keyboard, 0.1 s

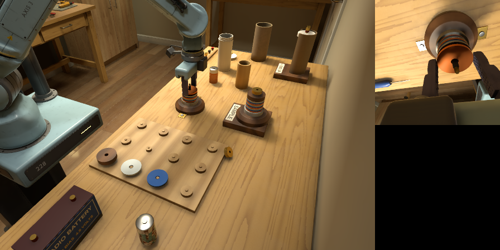R 10 398 702, 1 100 1, -45 1 -89, 49. Camera 473, -1 63 78, 100 2 0

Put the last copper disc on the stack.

> f1 x10
